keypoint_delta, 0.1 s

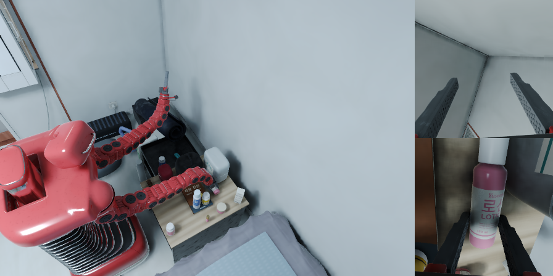R 148 1616 895, 35 93 11, 80 -36 49, 43. L -207 1046 1437, 11 -83 55, -5 54 84, 80. Camera 2070, 5 76 64, 100 -6 0

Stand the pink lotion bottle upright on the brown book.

R500505500533486520475511485 L501501501499500500500500500
